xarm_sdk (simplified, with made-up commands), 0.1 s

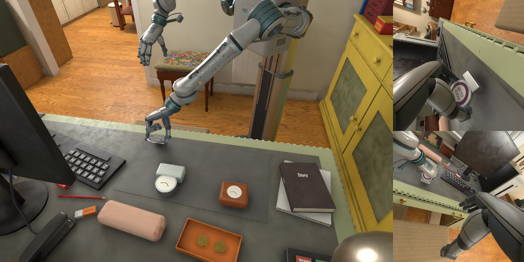R 580 -69 981, 0 0 -100, 93 37 0, 93, tips 15 -10 122, 21 103 119, 4 105 123, -13 105 119, -28 101 98. L 731 212 803, 38 41 -83, -71 71 2, 36, tips 15 -8 122, 16 -84 123, 7 -32 71, -8 -28 65, -16 -31 56. Camera 912 853 1410, -37 -65 -66, -86 51 -3
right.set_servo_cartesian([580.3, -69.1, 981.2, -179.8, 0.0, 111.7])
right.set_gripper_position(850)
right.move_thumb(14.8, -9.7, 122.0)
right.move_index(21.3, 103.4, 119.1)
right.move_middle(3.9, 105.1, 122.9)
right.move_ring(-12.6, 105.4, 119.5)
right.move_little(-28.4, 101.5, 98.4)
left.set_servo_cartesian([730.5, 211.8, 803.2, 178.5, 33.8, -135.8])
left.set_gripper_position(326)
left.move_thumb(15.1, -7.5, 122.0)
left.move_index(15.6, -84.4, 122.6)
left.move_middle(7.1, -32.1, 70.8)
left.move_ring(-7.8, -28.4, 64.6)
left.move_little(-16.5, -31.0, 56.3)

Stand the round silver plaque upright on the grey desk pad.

right.set_servo_cartesian([580.0, -69.6, 981.2, -179.9, 0.0, 111.6])
left.set_servo_cartesian([730.9, 212.4, 819.5, 179.1, 42.7, -135.2])
left.set_gripper_position(191)
left.move_thumb(15.2, -19.6, 121.1)
left.move_index(16.1, -73.2, 122.7)
left.move_middle(7.2, -31.9, 71.0)
left.move_ring(-8.1, -28.5, 63.6)
left.move_little(-16.2, -30.6, 57.6)
